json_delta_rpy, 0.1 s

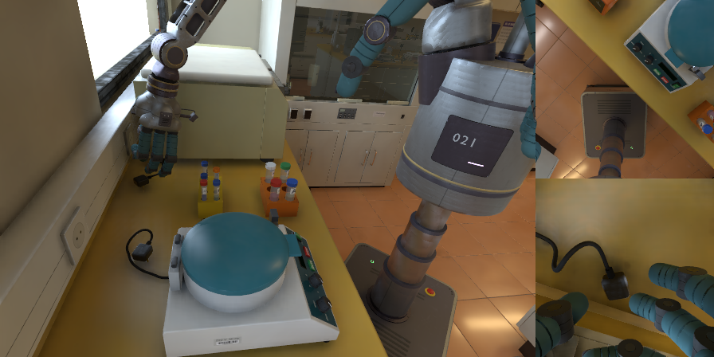R 634 -796 102, 22 -15 -96, 37 93 -6, 46, tips 0 -57 232, 37 39 234, 0 18 234, -37 -29 185. L 648 -84 495, 0 0 -100, 0 -100 0, 202, tips 0 120 232, 37 -117 234, 0 -117 234, -37 -117 234. Camera 1093 -41 596, -71 -46 -53, -59 80 9

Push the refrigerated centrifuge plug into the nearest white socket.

{"right": {"position": {"x": 2.8, "y": -0.4, "z": -9.8}}}
